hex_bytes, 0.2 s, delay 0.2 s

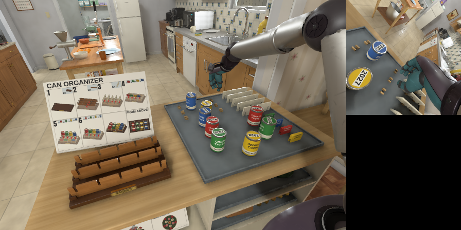R 204 392 804, 14 99 7, -44 -1 90, 21, tips 15 29 124, 21 65 126, 4 65 125, -13 65 121, -27 68 110. Base. Camera 528, -3 57 82, 100 5 0

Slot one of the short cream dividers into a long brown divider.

6118C08AE80D7EC7FDC97800800800800800800800800800800800800800800800800800800
